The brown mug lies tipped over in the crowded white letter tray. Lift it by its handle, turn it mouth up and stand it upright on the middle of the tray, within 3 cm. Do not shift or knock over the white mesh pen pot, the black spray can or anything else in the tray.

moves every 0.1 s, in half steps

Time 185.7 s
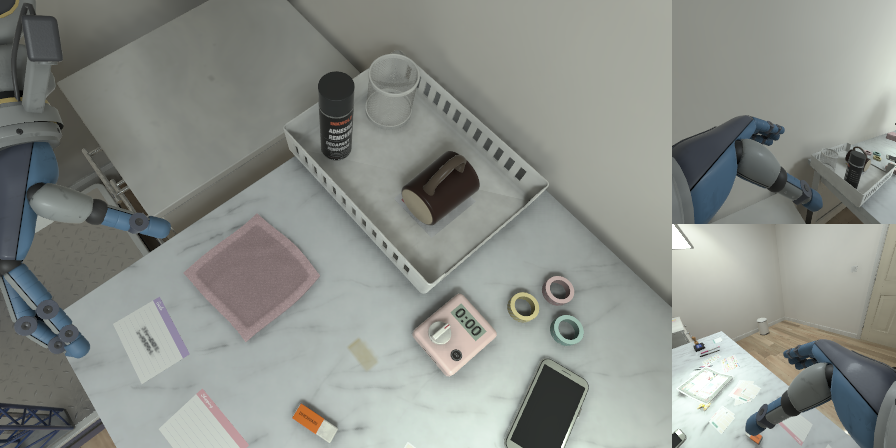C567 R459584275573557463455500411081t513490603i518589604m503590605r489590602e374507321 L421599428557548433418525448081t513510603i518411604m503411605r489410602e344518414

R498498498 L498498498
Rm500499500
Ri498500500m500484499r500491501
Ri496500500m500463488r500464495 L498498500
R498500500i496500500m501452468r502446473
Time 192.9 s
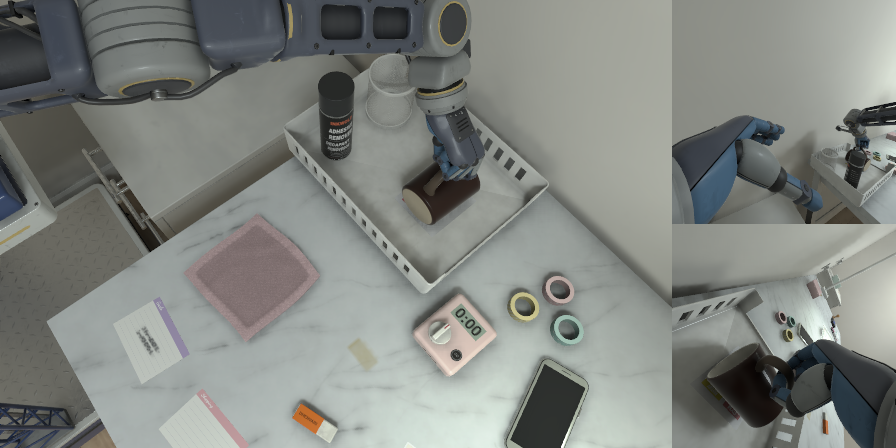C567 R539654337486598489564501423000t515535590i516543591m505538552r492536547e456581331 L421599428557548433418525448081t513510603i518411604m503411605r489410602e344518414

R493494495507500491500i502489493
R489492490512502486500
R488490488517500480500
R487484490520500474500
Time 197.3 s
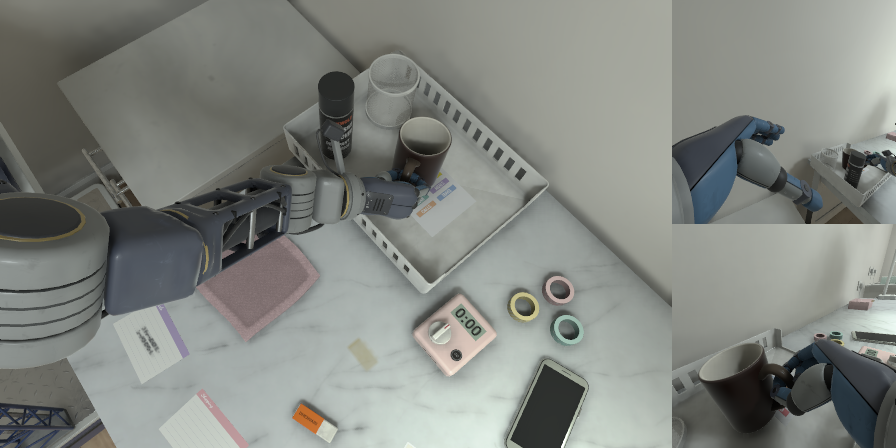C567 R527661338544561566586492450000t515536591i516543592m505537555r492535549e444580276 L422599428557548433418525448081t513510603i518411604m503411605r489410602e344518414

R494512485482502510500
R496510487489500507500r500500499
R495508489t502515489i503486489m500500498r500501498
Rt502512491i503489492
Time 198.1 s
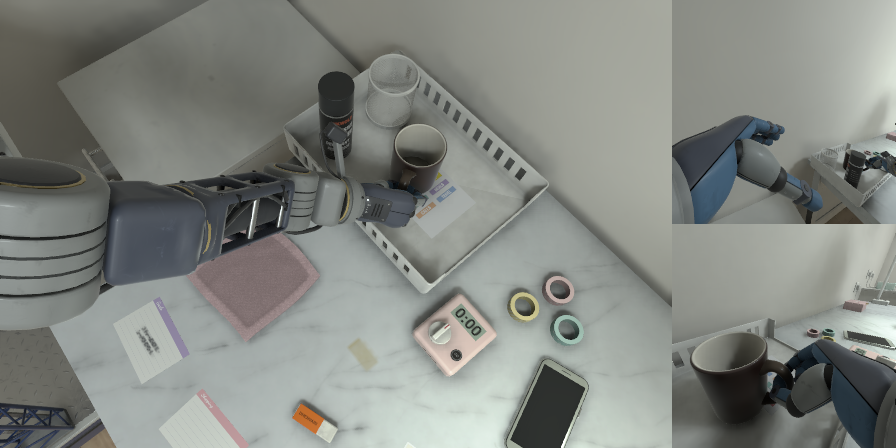C567 R526664335541569560586493450000t515535590i516543591m505538552r492537546e445575280 L421599428557548433418525448081t513510603i518411604m503411605r489410602e344518414

Rt500501499m500500501r500499501
Rm500499503r500499503
Rt500499500i500501501m500499504r500499503
Rt499490502i498509501m500500505r500499504
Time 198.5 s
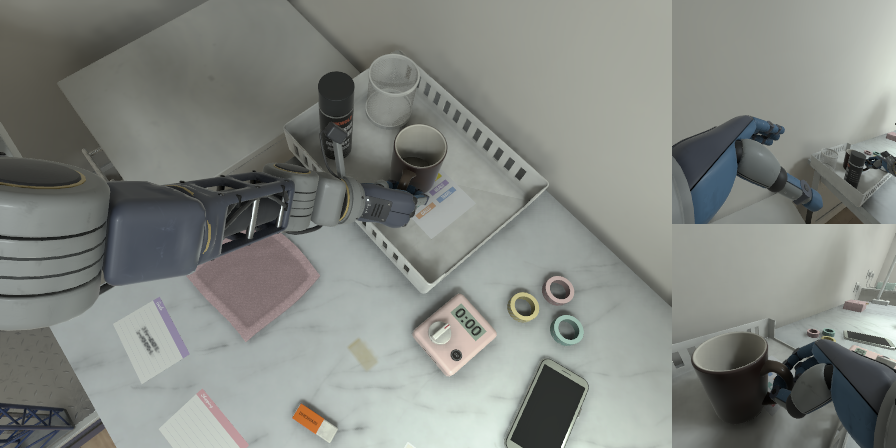C567 R526664335541569560586493450000t515534590i517544591m505537554r492536548e445576280 L421599428557548433418525448081t513510603i518411604m503411605r489410602e344518414

Rt499483502i498517502m500500505r500498506
Rt499482501i497517500m500500503r500498506
Rt499488500m500500503
Rt500496498i499504499m500500503r500500502
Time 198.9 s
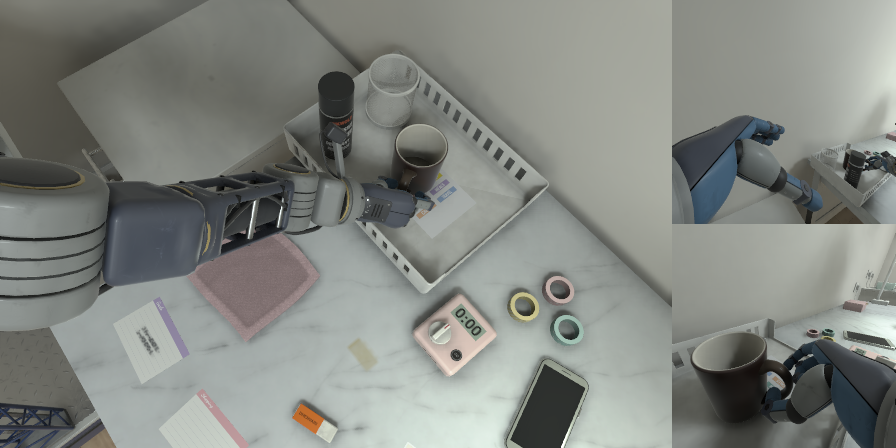C567 R526664335541569560586493450020t514517591i514562592m505537558r492533555e445575280 L421599428557548433418525448081t513510603i518411604m503411605r489410602e344518414

Rt500500499m500500504
Ri500499500m500500505
Rm500500505
R498498498
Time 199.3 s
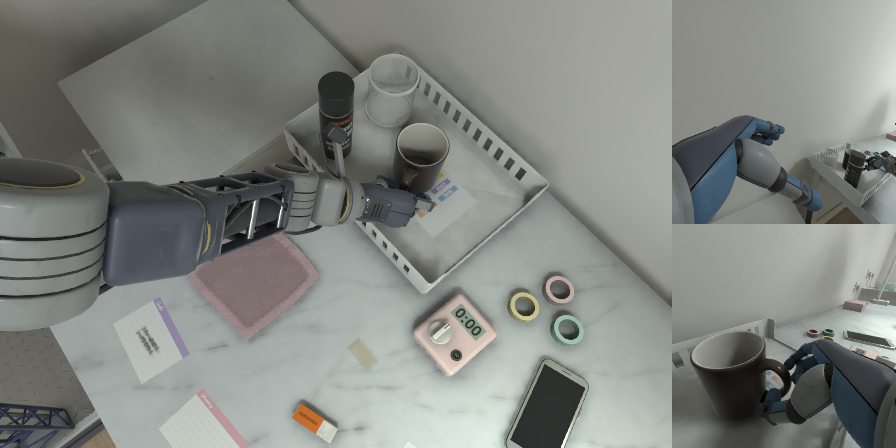C567 R526664335541569560586493450020t514517590i514562591m505537563r492534555e445575280 L421599428557548433418525448081t513510603i518411604m503411605r489410602e344518414

hold
R498496498t500501500i500499500
R496496497m500500498
R497496495
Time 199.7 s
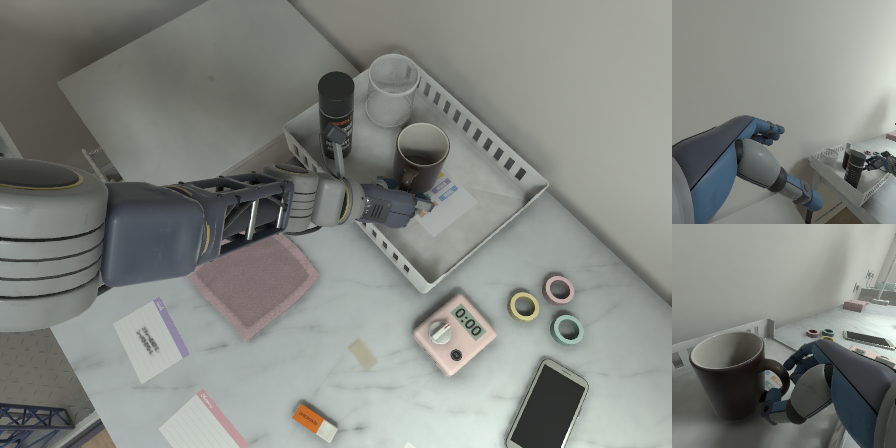C567 R526664335541569560586493450019t514517590i514561591m505537565r492534555e445575280 L422599428557548433418525448081t513510603i518411604m503411605r489410602e344518414

R497496495
R497496495m500500499
R495488491
R490476484t500499500i500501500
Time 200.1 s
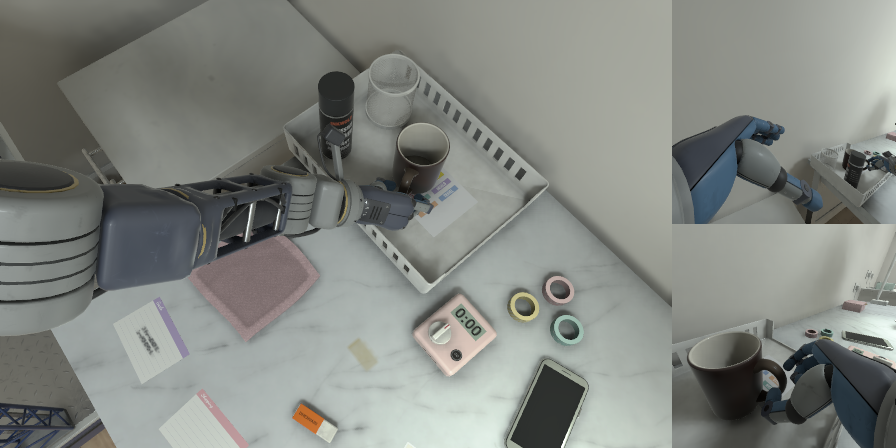C567 R526663333541569560586493450019t514518590i514561591m505537563r492534555e444574279 L422599428557548433418525448081t513510603i518411604m503411605r489410602e344518414

R483462477
R478448473498500500500
R472436472498500502500t499496500i499504500
R467428473t500498500i500501500
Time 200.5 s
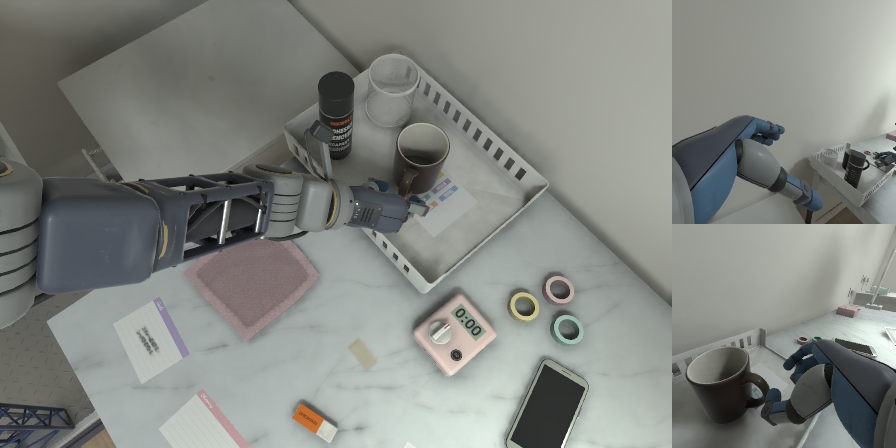C567 R521653328541570559586492450021t513516590i514562591m505537563r492534555e438564276 L422599428557548433418525448081t513510603i518411604m503411605r489410602e344518414

R469430477t498493501i499507500
R474438484498500500500t499495501i499503500
R479452489t500493502i499507502
R483464492
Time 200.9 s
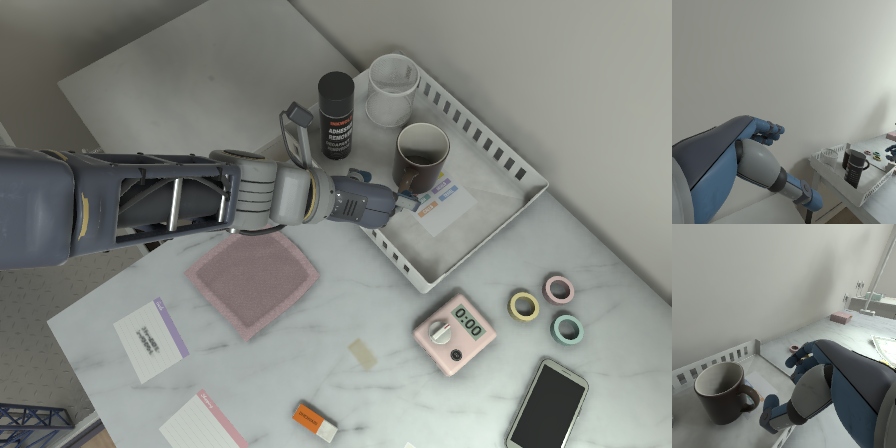C567 R516640324541570558586492450030t512510591i513568592m505537563r492534555e430551276 L421599428557548433418525448081t513510603i518411604m503411605r489410602e344518414

R489478494i500504502
hold
hold
hold
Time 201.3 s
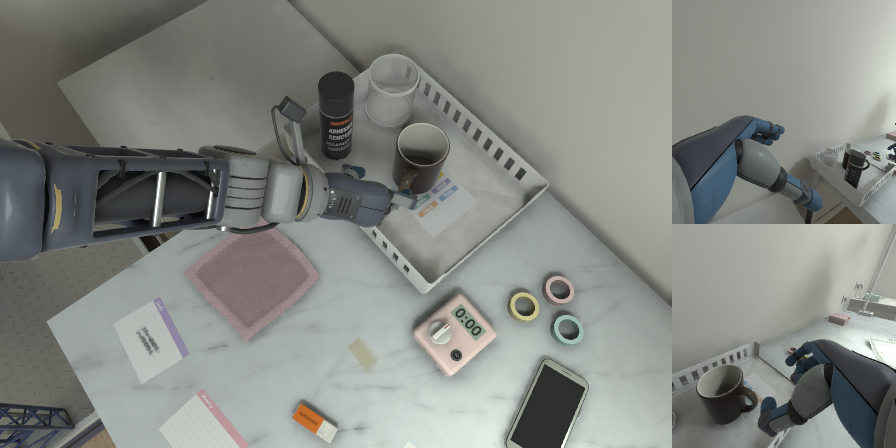C567 R515637324540570558586492450034t513507593i513571594m505537563r492534555e429548276 L422599428557548433418525448081t513510603i518411604m503411605r489410602e344518414

hold
hold
hold
hold
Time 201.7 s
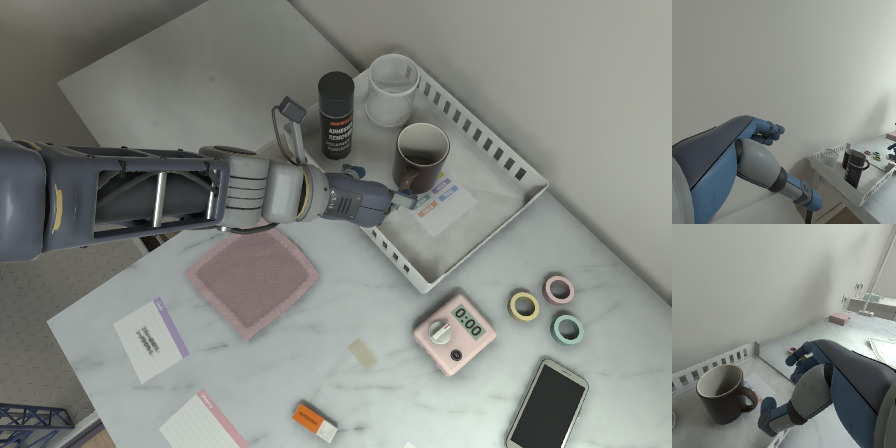C567 R515637324540570558586492450034t513507593i513571594m505537563r492534555e429548275 L422599428557548433418525448081t513510603i518411604m503411605r489410602e344518414

hold
hold
hold
hold
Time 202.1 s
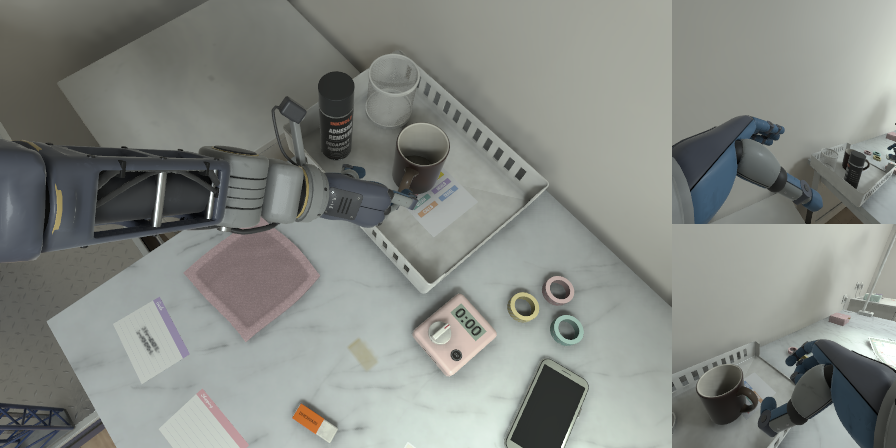C567 R515637324540570558586492450034t513507593i513571594m505537563r492534555e429548275 L422599428557548433418525448081t513510603i518411604m503411605r489410602e344518414

done
